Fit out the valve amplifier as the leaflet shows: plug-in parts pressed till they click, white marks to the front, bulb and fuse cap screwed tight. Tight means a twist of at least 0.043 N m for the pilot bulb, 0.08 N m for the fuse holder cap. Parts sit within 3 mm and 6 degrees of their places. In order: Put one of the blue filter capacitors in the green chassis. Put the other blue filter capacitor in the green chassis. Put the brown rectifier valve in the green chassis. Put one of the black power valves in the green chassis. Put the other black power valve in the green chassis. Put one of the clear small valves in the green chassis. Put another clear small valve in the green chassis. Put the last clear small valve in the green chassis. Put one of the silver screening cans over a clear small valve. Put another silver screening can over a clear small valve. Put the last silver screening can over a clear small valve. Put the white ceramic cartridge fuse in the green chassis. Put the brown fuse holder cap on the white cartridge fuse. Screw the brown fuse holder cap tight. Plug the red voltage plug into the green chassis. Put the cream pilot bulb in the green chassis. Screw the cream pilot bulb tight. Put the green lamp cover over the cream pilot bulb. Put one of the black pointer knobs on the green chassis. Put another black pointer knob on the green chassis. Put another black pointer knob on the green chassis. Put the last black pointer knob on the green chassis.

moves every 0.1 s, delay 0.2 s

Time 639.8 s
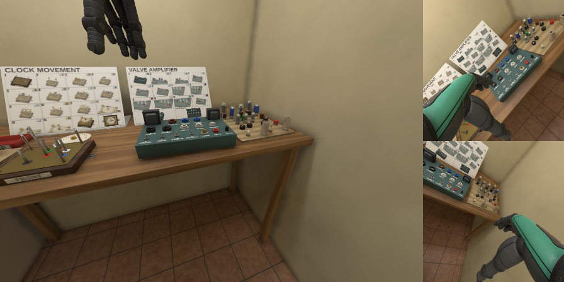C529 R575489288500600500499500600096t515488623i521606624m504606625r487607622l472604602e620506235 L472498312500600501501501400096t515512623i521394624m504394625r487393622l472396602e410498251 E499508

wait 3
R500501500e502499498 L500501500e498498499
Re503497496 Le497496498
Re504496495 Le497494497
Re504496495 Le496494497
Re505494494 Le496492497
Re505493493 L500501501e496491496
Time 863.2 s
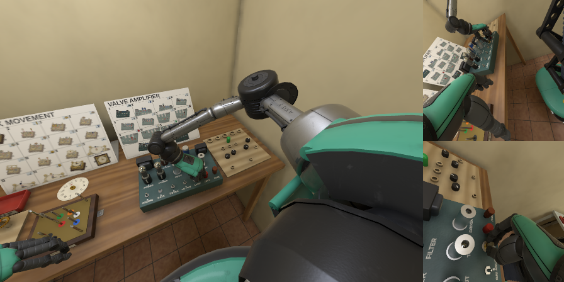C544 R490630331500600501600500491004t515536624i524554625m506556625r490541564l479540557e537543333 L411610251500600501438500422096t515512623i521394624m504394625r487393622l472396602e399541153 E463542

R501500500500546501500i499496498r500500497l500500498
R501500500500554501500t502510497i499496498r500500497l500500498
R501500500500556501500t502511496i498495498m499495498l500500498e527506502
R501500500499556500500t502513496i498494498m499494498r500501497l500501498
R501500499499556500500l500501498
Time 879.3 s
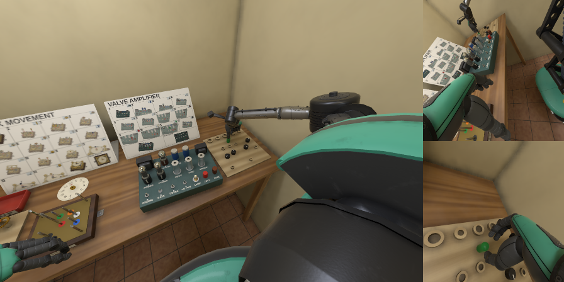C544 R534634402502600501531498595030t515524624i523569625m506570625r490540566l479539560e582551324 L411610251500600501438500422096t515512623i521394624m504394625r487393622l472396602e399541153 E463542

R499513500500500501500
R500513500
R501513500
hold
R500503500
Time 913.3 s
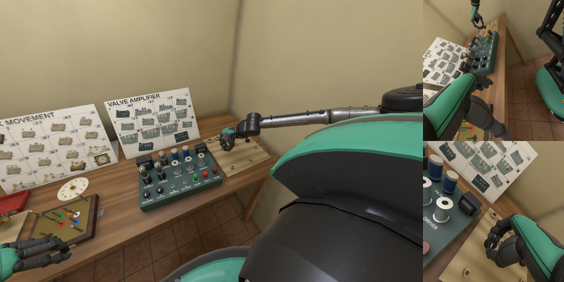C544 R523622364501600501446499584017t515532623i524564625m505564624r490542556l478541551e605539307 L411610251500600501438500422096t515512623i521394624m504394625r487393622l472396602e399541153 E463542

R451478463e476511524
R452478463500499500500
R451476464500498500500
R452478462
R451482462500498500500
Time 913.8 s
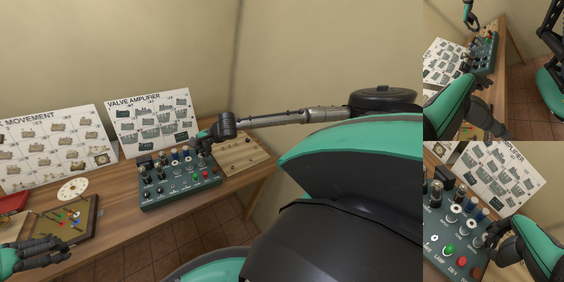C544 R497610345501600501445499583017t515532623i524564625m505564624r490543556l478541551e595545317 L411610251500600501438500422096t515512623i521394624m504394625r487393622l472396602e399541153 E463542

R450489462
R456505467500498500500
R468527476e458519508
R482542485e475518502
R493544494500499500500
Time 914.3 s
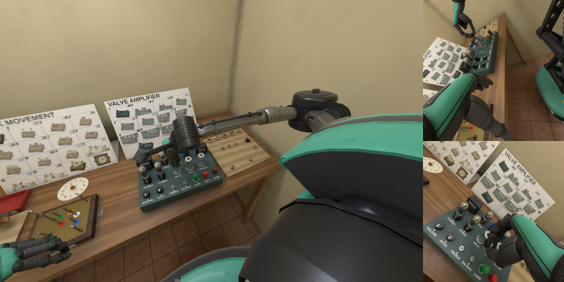C544 R472604326501600501442499582017t515532623i524564625m505564624r490543556l478541551e569553329 L411610251500600501438500422096t515512623i521394624m504394625r487393622l472396602e399541153 E463542

R500539499
R501531501
R501520500
R500509500
hold
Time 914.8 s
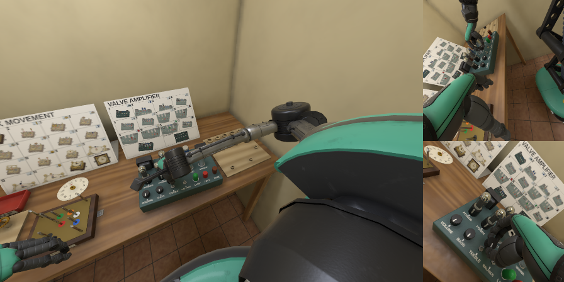C544 R467624322502600501441500581017t515532623i524564625m505564624r490543556l478541551e561561329 L411610251500600501438500422096t515512623i521394624m504394625r487393622l472396602e399541153 E463542

hold
hold
R502502498501506502500
R503506497501510503500
R502508497501508502500
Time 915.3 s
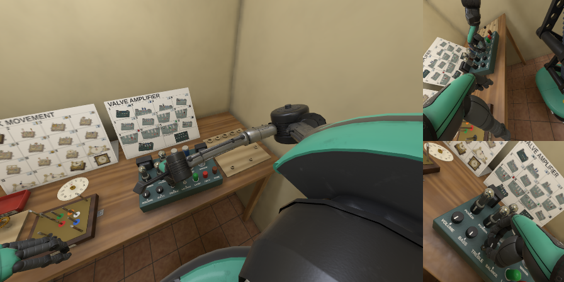C544 R468627322501600501442499581017t515532623i524564625m505564624r490543556l478541551e562562329 L411610251500600501438500422096t515512623i521394624m504394625r487393622l472396602e399541153 E463542

R501508499
R500512500
R500516500t505523491i497486495
R500512500e498502499
Re499499500
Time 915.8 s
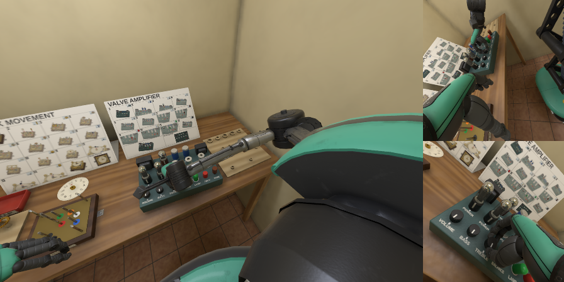C544 R468632321499600503449497586017t515532623i524564625m505564624r490543556l478541551e561566327 L411610251500600501438500422096t515512623i521394624m504394625r487393622l472396602e399541153 E463542

hold
hold
R501509500
R501511500
Rt503524491m501490497
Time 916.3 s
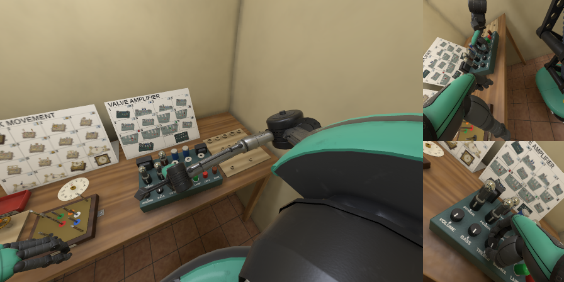C543 R468633322498600503449496586017t516532623i523564625m505563624r490543556l478541551e560566328 L410610251500600501438500422096t515512623i521394624m504394625r487393622l472396602e399541153 E463542

R501509499499499499500t502524491i499489497m501490497
hold
hold
R501503500
R501499499
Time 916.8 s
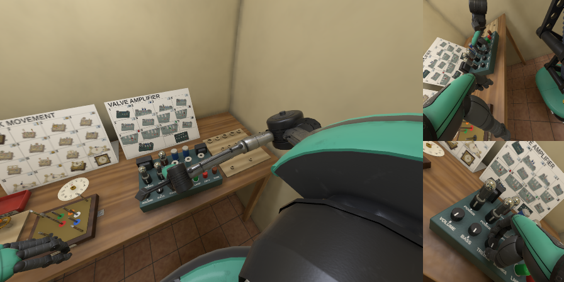C543 R468633322498600504449496586017t516532623i524563625m506563624r490543556l478541551e560566328 L410610251500600501438500422096t515512623i521394624m504394625r487393622l472396602e399541153 E463542

R500499500
R500499500
R500499499500500500500
hold
hold
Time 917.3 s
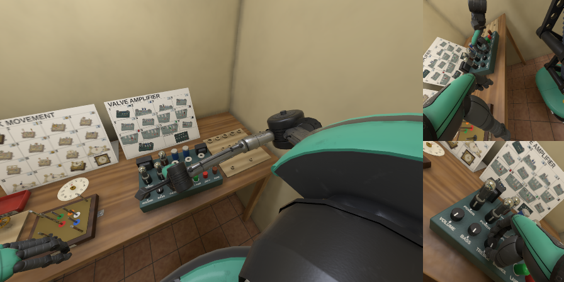C544 R468633321499600503449497586017t516532623i524564625m506564624r490543556l478541551e560566327 L411610251500600501438500422096t515512623i521394624m504394625r487393622l472396602e399541153 E463542

R500500500t501518494i498490497m500491496
R500501500t500506498i499497499m500497499
Rt500499500i500501500m500501500
Rt500499500i500501500m500502500
Rt500499500i500502500m500502500
Rt500498500i500502500m500502500
Rt500495500i500504500m500504500r500499501l500499501
Rt499495500i500504500m500505500r500497503l500499504
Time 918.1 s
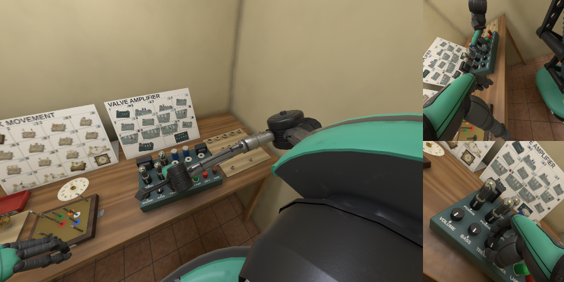C544 R468633321499600503449497586021t516530624i524566625m506566625r490543556l478541551e560566327 L411610251500600501438500422096t515512623i521394624m504394625r487393622l472396602e399541153 E463542

R500494500t499495500i500504500r500498506l500499503
R500484500i500502500
R500472501500502500500r500500503l501498503
R501464501500503500500t500498501m500501501r500500502l501499503e500486506
R508460507500506500500r500500502l501499503e506482505
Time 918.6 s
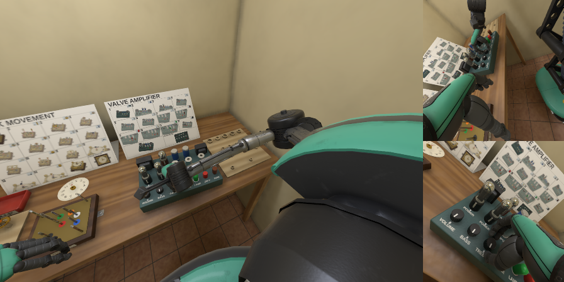C544 R468630321498600503449497586033t515523624i524572625m506571625r490540561l478540555e561565328 L411610251500600501438500422096t515512623i521394624m504394625r487393622l472396602e399541153 E463542

R519459516500509500500r500500502e518479503
R530468527499512499500r500500502l500500502
R541487535499513499500r500500502
R546502541499513499500
R548510542500514500500
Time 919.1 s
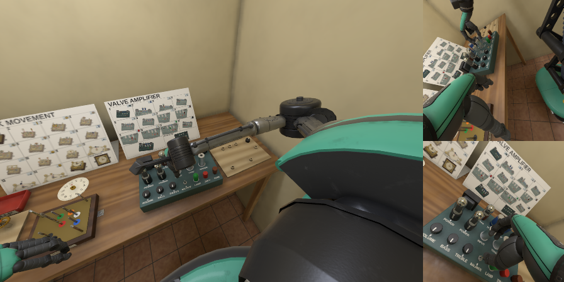C544 R475611327498600503460497592036t515521625i524572625m506572626r490540565l479539559e568556329 L411610251500600501438500422096t515512623i521394624m504394625r487393622l472396602e399541153 E463542

R547513542500514500500
R547513542500514499500
R547514542500514499500
R547513542500514500500
R548513542500513500500
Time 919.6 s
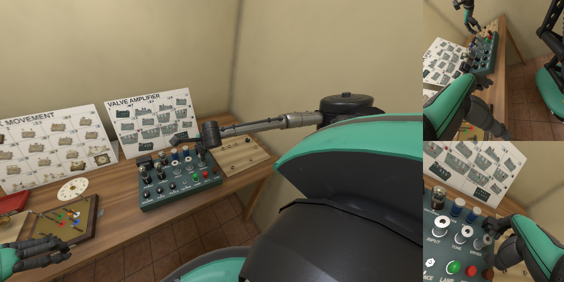C544 R500615349500600502484498599036t515521625i524572625m506572626r490540566l479539559e588550321 L411610251500600501438500422096t515512623i521394624m504394625r487393622l472396602e399541153 E463542

R548513542500514500500
R547514541500514500500
R546513541500514500500
R547513541500514499500
R547513542500514499500
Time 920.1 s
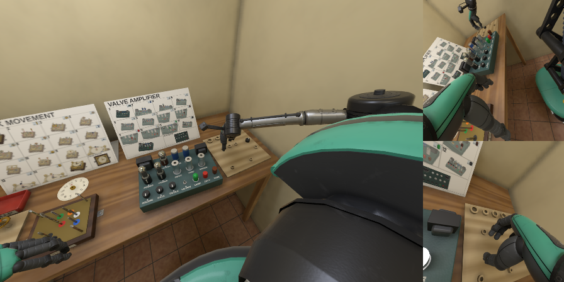C544 R525622370500600501509499600036t515521625i524572625m506572626r490540566l479539559e597546314 L411610251500600501438500422096t515512623i521394624m504394625r487393622l472396602e399541153 E463542

R546513541500513500500
R545513540500512500500
R541514536500511500500e493504506
R536515531501508500500e492504507
R527516525501505500500
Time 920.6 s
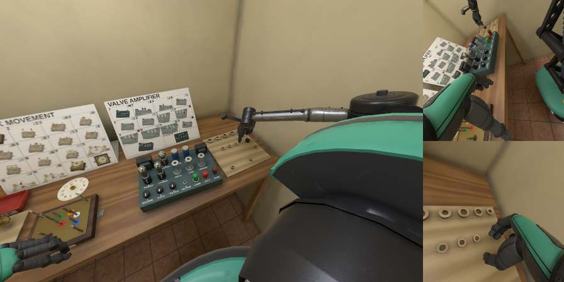C544 R549629392501600500532500595036t515521625i524572625m506572626r490540566l479539559e598546314 L411610251500600501438500422096t515512623i521394624m504394625r487393622l472396602e399541153 E463542

R519519517
R511516510
hold
hold
hold
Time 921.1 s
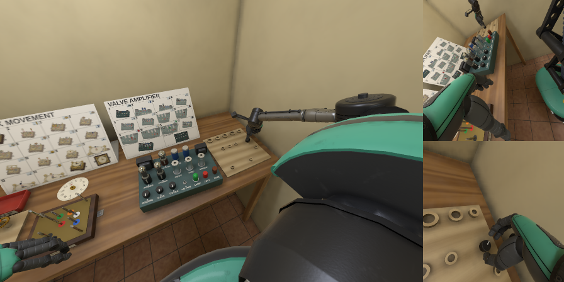C544 R563638403501600500540500592036t515521625i524572625m506572626r490540566l479539559e594549317 L411610251500600501438500422096t515512623i521394624m504394625r487393622l472396602e399541153 E463542

hold
hold
hold
R499501500
hold
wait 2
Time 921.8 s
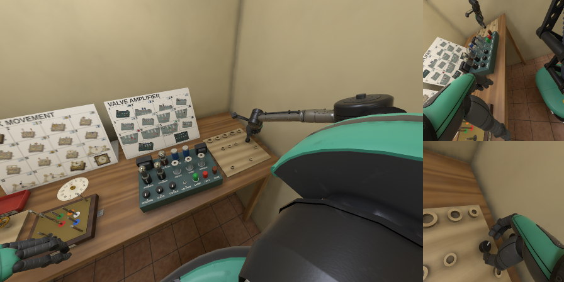C544 R563638403501600500540499592036t515521625i524572625m506572626r490540566l479539559e593549317 L411610251500600501438500422096t515512623i521394624m504394625r487393622l472396602e399541153 E463542

R500503500
R499507500
R499513500500500499500
R500515500
R500510500
hold
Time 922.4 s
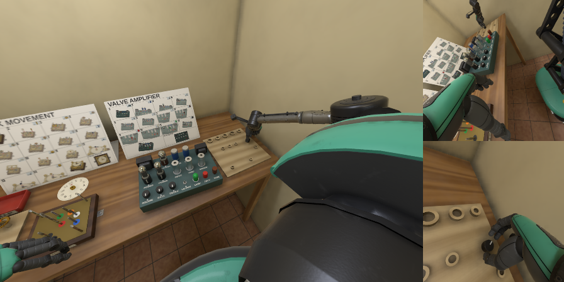C544 R563641403501600500540499592036t515521625i524572625m506572626r490540566l479539559e592551318 L411610251500600501438500422096t515512623i521394624m504394625r487393622l472396602e399541153 E463542

hold
hold
hold
R500500500t500507500i500495500m500494500
Rt500511500i500489500m500489500
Rt500508499i499497500m500496499
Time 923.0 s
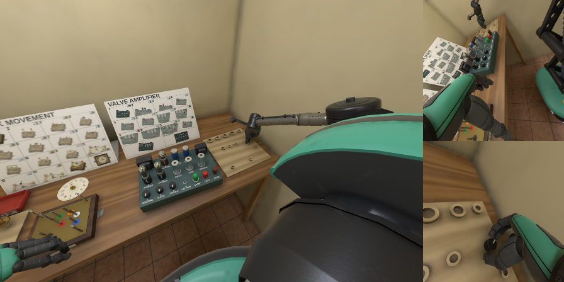C544 R563644403502600501540499592035t515522625i524572625m506572626r490540566l479539559e591552318 L411610251500600501438500422096t515512623i521394624m504394625r487393622l472396602e399541153 E463542

Rt500501500i500499500m500498500
Ri500496500
Rt500510497i499493499m500493498r500500499l500500499
Rt502521493i498490497m500489496r500500497l501500497
Rt502524491i498490496m500489495
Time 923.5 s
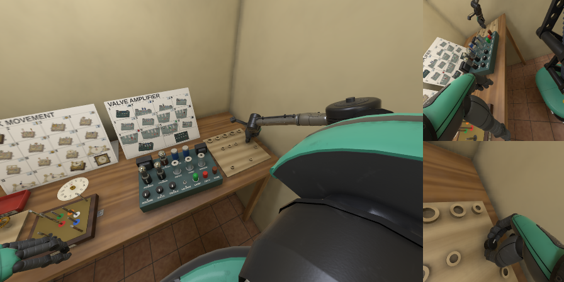C544 R563644403502600501540499592021t515528625i524563626m506565626r490540566l479539559e591552318 L411610251500600501438500422096t515512623i521394624m504394625r487393622l472396602e399541153 E463542

R499496499t502522492r500500497l501501497
R498489497t502522492i499489496m499488495r500500497
R492482493500496500500t502522492r500500497l500500498
R485479486500490500500r500500497l500500498
R479480480500483500500
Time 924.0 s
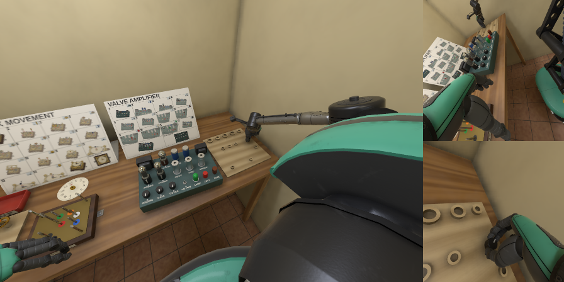C544 R562641402502600501539499592017t515531624i524563625m506564625r490540561l479540555e592551318 L411610251500600501438500422096t515512623i521394624m504394625r487393622l472396602e399541153 E463542

R476483477500475500500t502525491i497488496m500487495r500501497l500501498
R475486476500468500500l500501498
R475488476500464500500t503524491i498488496
R474489476499462501500t503523491r499501499l500501499
R474489475499461501500t502522492i498489496m500488495
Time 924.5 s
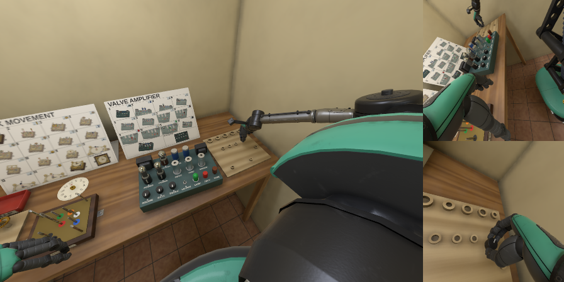C544 R550632392502600501499499600017t515532624i523563625m505564625r491541557l479540552e600545312 L411610251500600501438500422096t515512623i521394624m504394625r487393622l472396602e399541153 E463542

R474488475500461500500t502521493i498489497r499501499l500501499
R473488475500461500500i498490497m500489495r500502499
R473489475500461501500t502520493
R473489475499461501500
R474488475499461500500t502519494m500490496
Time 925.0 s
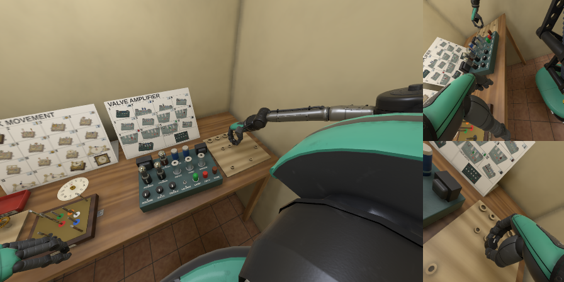C544 R536627379502600502435500576017t515531624i524563625m505564625r490543556l478542551e604540308 L411610251500600501438500422096t515512623i521394624m504394625r487393622l472396602e399541153 E463542

R473488475500460501500i498491497
R473488475500460501500
R472489475499460501500
R472488475499461500500
R472489475499461500500
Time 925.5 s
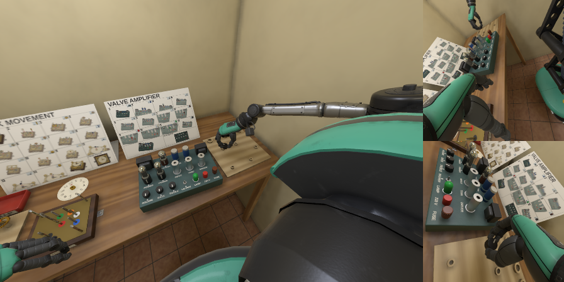C544 R523621366501600502401501516017t515531624i523563625m505564625r490543556l478542551e603541309 L411610251500600501438500422096t515512623i521394624m504394625r487393622l472396602e399541153 E463542

R473488475499461500500e477508520
R473488475499461500500
R473488476499461500500
R473490475499461499500
R473488475500461500500
